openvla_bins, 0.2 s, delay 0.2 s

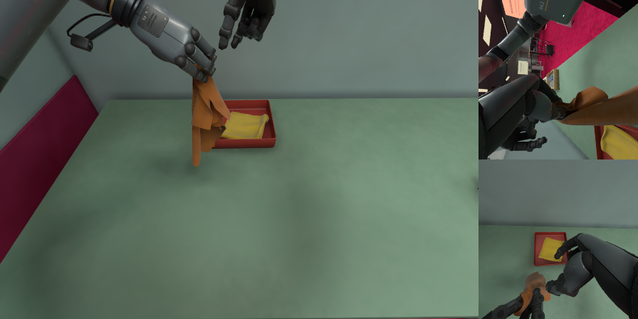R -13 -236 447, -43 73 54, 42 -36 83, 32, tips 17 13 124, 26 79 125, 6 44 75, -13 40 67. L -74 -170 435, 45 16 88, -72 -51 47, 0, tips 17 -39 125, 24 -53 126, 6 -53 126, -13 -48 121. Base. Head 0 49. Camera 537, 0 -66 -75

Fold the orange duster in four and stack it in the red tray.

134 124 127 133 124 126 85 128 128 128 128 128 128 128 128 128 128 128 128 128 127 126 121 124 136 0 128 128 128 128 128 128 128 128 128 128 128 128 128 128 128 128 128
